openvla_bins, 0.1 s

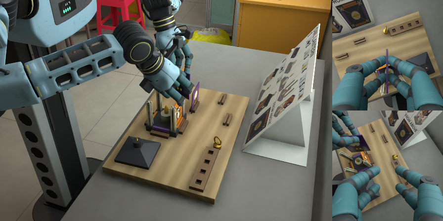R 27 -46 884, 42 41 81, 69 44 -58, 25, tips 19 -20 131, 19 21 131, -19 23 131, -19 -23 131. L 38 -109 1027, 29 88 38, -66 47 -58, 0, tips 19 5 131, 19 -8 131, -19 -7 130, -19 6 130. Base. Camera 798, -3 -78 -62

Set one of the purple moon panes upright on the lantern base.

128 128 128 128 128 128 57 128 128 128 128 128 128 128 128 128 128 128 128 119 134 129 129 117 120 0 128 128 128 128 128 128 128 128 128 128 128 128 128 128 128
